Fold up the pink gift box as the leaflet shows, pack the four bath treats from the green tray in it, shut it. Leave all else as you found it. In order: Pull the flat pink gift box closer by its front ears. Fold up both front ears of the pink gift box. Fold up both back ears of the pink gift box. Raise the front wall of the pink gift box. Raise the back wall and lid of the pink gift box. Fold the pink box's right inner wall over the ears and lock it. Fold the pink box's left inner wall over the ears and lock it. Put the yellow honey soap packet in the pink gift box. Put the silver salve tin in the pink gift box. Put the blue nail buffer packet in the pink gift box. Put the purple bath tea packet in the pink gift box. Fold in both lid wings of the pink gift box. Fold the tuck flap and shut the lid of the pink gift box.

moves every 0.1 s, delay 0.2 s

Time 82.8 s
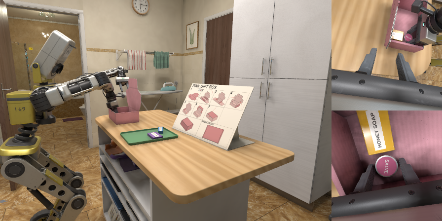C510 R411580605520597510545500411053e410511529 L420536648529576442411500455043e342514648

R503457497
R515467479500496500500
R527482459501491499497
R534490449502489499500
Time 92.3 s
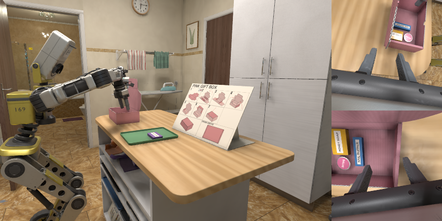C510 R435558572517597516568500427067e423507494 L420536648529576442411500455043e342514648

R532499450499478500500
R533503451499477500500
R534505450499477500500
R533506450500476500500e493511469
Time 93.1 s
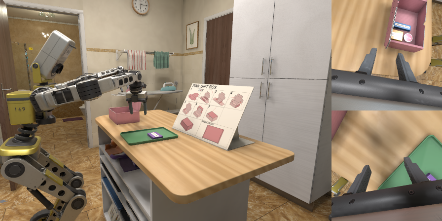C510 R463559529503597523599500485071e421518459 L420536648529576442411500455043e342514648

R533507450500476500500
R533506450500476500500
R532506453499477499500
R524504465499482499500
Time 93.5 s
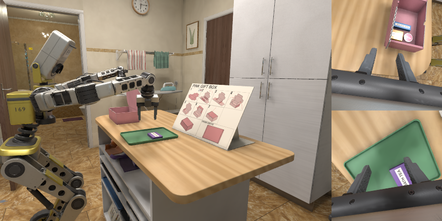C510 R477562507494597523598501521071e420522456 L420536648529576442411500455043e342514648

R514503479499489499500
R506501492499495499500
R502500498
R501499501500500500500
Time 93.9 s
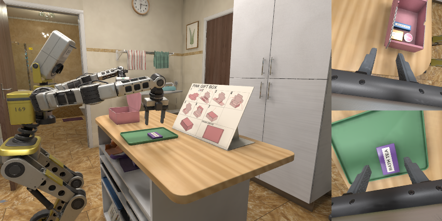C510 R486563493490597521591500542071e423523462 L420536648529576442411500455043e342514648

hold
R500500500
R500503500
R500514500
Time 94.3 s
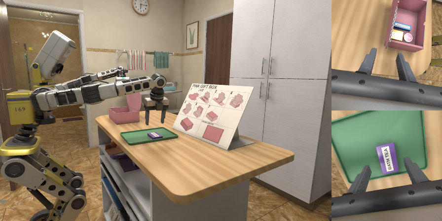C510 R486563494490597520591500542071e423522463 L420536648529576442411500455043e342514648

R500527499
R500533499
R499532500
R499523500
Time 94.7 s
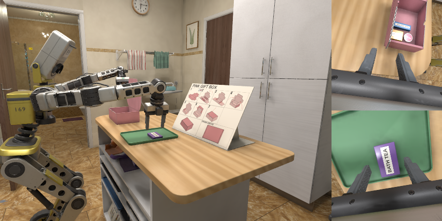C510 R486571493490597520591500543071e423525462 L420536648529576442411500455043e342514648

R500514500
R500506500
R500502500500500500476
hold
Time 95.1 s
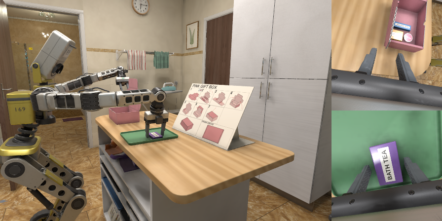C510 R486580493490597520591500542071e423530460 L420536648529576442411500455043e342514648

hold
hold
hold
R500500500500500500496
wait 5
R499500500
hold
hold
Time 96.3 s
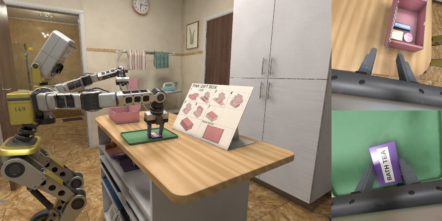C510 R486580493490597520591500542051e423530460 L420536648529576442411500455043e342514648

hold
R499475501500501500500e498486500
R496452506500504500500
R487452522500514499500
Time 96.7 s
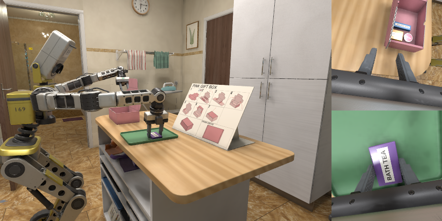C510 R486579493490597520591500542051e423530460 L420536648529576442411500455043e342514648

R477469537500525500500
R470483544500531501500
R468491548500533501500
R468496549500534500500
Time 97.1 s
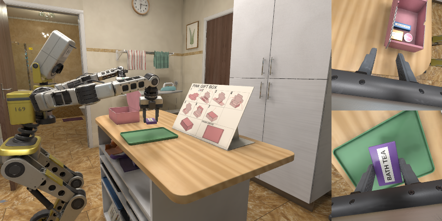C510 R479562504497598522598500517051e420522456 L420536648529576442411500455043e342514648

R468496549501535500500
R467496549501535500500e503488512
R467496549501534501500
R467495548500534500500
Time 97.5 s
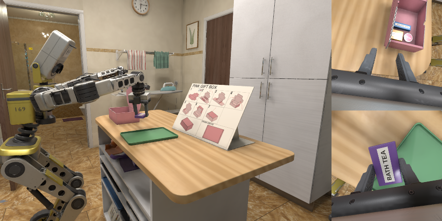C510 R465560525508597521595499467051e419520455 L420536648529576442411500455043e342514648

R467495548500534500500
R468496549501532500500
R469498550501529500500
R471500552500521500500e502485552
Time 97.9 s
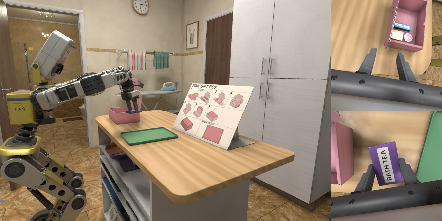C510 R450558546517597514568499426051e422514467 L420536648529576442411500455043e342514648

R473502554500513501500e499489554
R476504556e496494555
R478505554501502500500
R484504540
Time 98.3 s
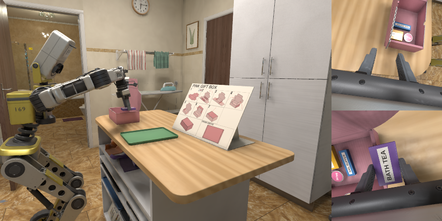C510 R438558569520598509545499411051e423508489 L420536648529576442411500455043e342514648

R491502524
R497500510
hold
hold
